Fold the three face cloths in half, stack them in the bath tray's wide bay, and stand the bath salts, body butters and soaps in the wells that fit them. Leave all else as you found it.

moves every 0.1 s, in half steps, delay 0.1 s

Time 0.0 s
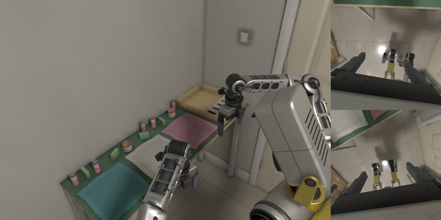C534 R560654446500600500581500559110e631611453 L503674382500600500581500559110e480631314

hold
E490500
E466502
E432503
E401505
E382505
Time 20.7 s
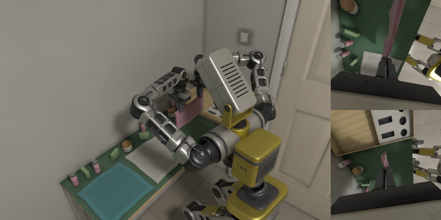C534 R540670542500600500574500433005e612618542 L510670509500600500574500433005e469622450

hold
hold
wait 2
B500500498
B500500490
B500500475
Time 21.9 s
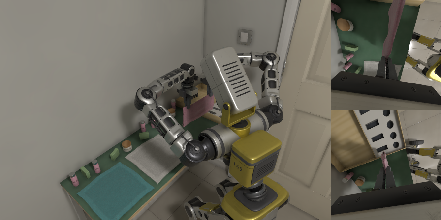C534 R558670546500600500562500421005e630618534 L523670518500600500562500422005e473622467

R500500500500502500500 B500500438
L498500499502502501500 B500500448
B500500461
B500500476
hold
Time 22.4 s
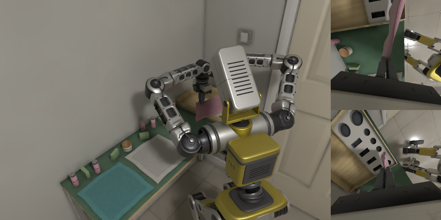C534 R582670546500600500543500410005e649618519 L542670526500600500543500410005e482622487

R498500499 L498500499
hold
hold
hold
hold
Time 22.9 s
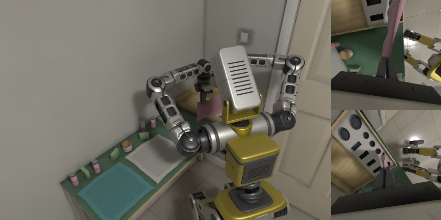C534 R584670546500600500542500409005e650618518 L543670527500600501542500409005e482622488

hold
hold
hold
hold
hold
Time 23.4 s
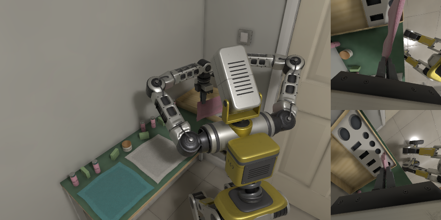C534 R584670546500600500542500409005e650618518 L543670527500600500542500409005e482622488

hold
hold
hold
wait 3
R502500509502500501500 L502500507502500501500
R503500519503498503500 L506500514503498503500
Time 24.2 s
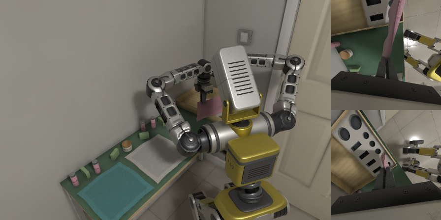C534 R584670546500600500542500409005e650618518 L543670527500600500542500409005e482622488

R503500526505496504500 L510500517505496504500
R504500528505496504500 L509500519505496504500
R503500534507496504500 L510498524507496504500
R505500543509496507500 L512500530509496507500
R505500549510494507500 L514500537510494507500
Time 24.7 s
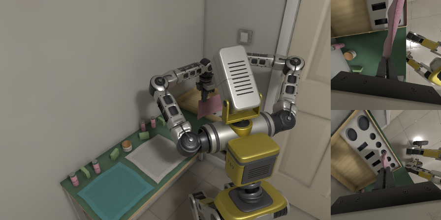C534 R585670553497600504545505411005e651620519 L545670532497600505545506411005e486621490

R505500555512492508500 L515500544512492508500
R503500563514490510500 L516500548514490510500
R503500571515490513500e502512507 L514500554516490511500
R501502579517488513500 L512500560518488511500
R496500582519488514500 L509500563519488514500e556496509
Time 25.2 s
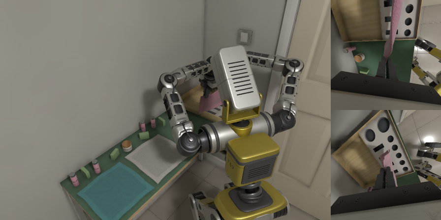C534 R586671569488598514550519416005e652623521 L549670544488598515551519416005e497620494

R493500585521488514500 L506500566521486514500e557498510
R491500585523486515500 L502498567521486514500e556502509
R485500583523484515500 L496500567521486514500
R480502579523486515500 L490502566522486517500
R475502574522486517500 L485502562522486517500
